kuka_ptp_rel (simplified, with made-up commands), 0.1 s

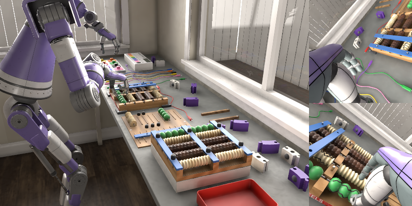R joints 34 24 -71 128 -25 -94 69, 331 -6 70, 17 0 -98, 98 0 17, 21, tips 15 22 125, 15 72 126, 7 43 74, -10 40 66. L joints 58 107 -63 126 96 -25 -14, 350 359 196, 0 0 -100, -86 51 0, 61, tips 15 -9 124, 21 -85 125, 4 -85 125, -12 -85 122. Torso joints 466. Base. Camera 35 -1387 611, 30 87 -39, 95 -32 -1

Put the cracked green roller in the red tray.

R: PTP_REL {A1 -0.19, A2 -0.08, A3 -0.05, A4 -0.16, A5 -0.23, A6 0.06, A7 0.24}
R: GRIP(21.0)
L: PTP_REL {A1 0.03, A2 0.02, A3 -0.07, A4 -0.06, A5 0.18, A6 0.04, A7 -0.21}
L: GRIP(60.9)
